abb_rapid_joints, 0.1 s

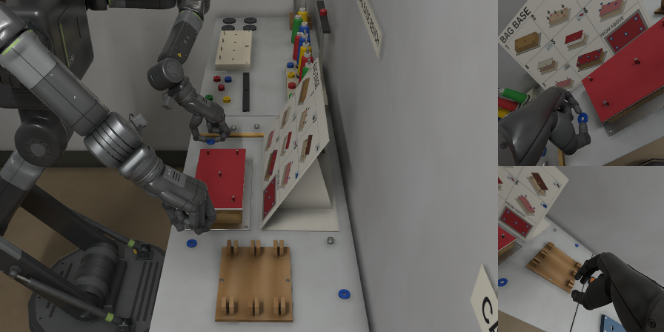R joints -15 136 -30 107 14 8 115, 407 -501 193, 0 0 -100, 100 0 0, 18, tips 15 30 125, 24 63 125, 6 63 125, -10 40 66, -22 39 59. L joints 87 13 -113 114 39 -82 113, 396 -16 55, 0 0 -100, -100 0 0, 9, tips 18 -29 107, 18 -62 109, 7 -44 68, -10 -40 60, -21 -40 55. Torso joints 313. Base. Camera 553 -1246 862, -4 81 -58, 100 3 -2
T_ROB_R: MoveAbsJ [-14.6,135.6,-29.7,107.2,13.6,8.3,114.9], vmax, fine, tool0;
T_ROB_R: g_MoveTo 18.3;
T_ROB_R: Set_thumb [15.5,30.0,124.7];
T_ROB_R: Set_index [23.5,63.4,125.5];
T_ROB_R: Set_middle [6.4,63.2,125.2];
T_ROB_R: Set_ring [-9.7,40.1,66.0];
T_ROB_R: Set_little [-21.6,39.4,59.2];
T_ROB_L: MoveAbsJ [87.0,13.1,-113.3,113.5,39.1,-82.0,113.3], vmax, fine, tool0;
T_ROB_L: g_MoveTo 8.8;
T_ROB_L: Set_thumb [17.6,-29.3,107.1];
T_ROB_L: Set_index [17.7,-62.4,108.5];
T_ROB_L: Set_middle [6.7,-43.7,67.7];
T_ROB_L: Set_ring [-9.7,-40.5,60.0];
T_ROB_L: Set_little [-21.2,-39.8,54.5];
Set_torso [313.0];
Set_base [0.0,0.0,0.0];

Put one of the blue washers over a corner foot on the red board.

T_ROB_R: MoveAbsJ [-14.8,135.5,-29.7,107.2,13.6,8.2,114.8], vmax, fine, tool0;
T_ROB_R: g_MoveTo 18.1;
T_ROB_R: Set_thumb [15.4,30.2,124.6];
T_ROB_R: Set_index [23.6,63.1,125.0];
T_ROB_R: Set_middle [6.4,62.8,125.2];
T_ROB_R: Set_ring [-9.8,40.1,66.1];
T_ROB_R: Set_little [-21.3,39.3,58.4];
T_ROB_L: MoveAbsJ [89.8,7.5,-108.3,110.9,45.7,-85.5,111.8], vmax, fine, tool0;
T_ROB_L: g_MoveTo 0.0;
T_ROB_L: Set_thumb [17.6,-36.3,104.0];
T_ROB_L: Set_index [19.0,-54.6,104.6];
T_ROB_L: Set_middle [6.7,-43.7,64.7];
T_ROB_L: Set_ring [-9.7,-40.5,58.0];
T_ROB_L: Set_little [-21.2,-40.8,52.5];
Set_torso [313.8];
